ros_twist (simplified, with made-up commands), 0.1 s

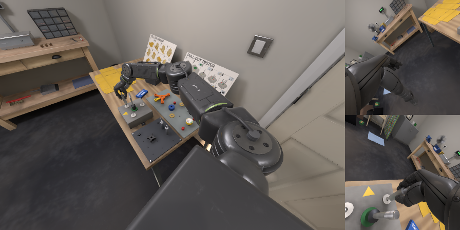R 699 -265 133, 0 0 -100, 82 57 0, 11, tips 13 26 104, 20 49 106, 5 50 105, -8 36 47, -18 35 42. L 502 202 342, 0 0 -100, -100 0 0, 81, tips 13 10 103, 18 -89 104, 3 -90 105, -11 -90 102, -24 -88 86. Base. Head -48 49. Camera 107 -58 593, 44 -49 -75, -74 -67 0

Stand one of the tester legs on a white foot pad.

right_twist: {linear: {x: -0.010, y: 0.003, z: -0.044}, angular: {x: 0.24, y: -0.13, z: 0.00}}
right_gripper: {position: 0.000}
right_thumb: {thumb_x: 0.000, thumb_y: 0.000, thumb_z: 0.000}
right_index: {index_x: 0.000, index_y: 0.000, index_z: 0.000}
right_middle: {middle_x: 0.000, middle_y: 0.000, middle_z: 0.000}
right_ring: {ring_x: 0.000, ring_y: 0.000, ring_z: 0.000}
right_little: {little_x: 0.000, little_y: 0.000, little_z: 0.000}
left_twist: {linear: {x: 0.000, y: 0.000, z: 0.000}, angular: {x: 0.00, y: 0.00, z: 0.00}}
left_gripper: {position: 0.081}
left_thumb: {thumb_x: 0.000, thumb_y: 0.000, thumb_z: 0.000}
left_index: {index_x: 0.000, index_y: 0.000, index_z: 0.000}
left_middle: {middle_x: 0.000, middle_y: 0.000, middle_z: 0.000}
left_ring: {ring_x: 0.000, ring_y: 0.000, ring_z: 0.000}
left_little: {little_x: 0.000, little_y: 0.000, little_z: 0.000}
cmd_vel: {linear: {x: 0.000, y: 0.000}, angular: {z: 0.00}}
head: {pan: 0.00, tilt: 0.00}
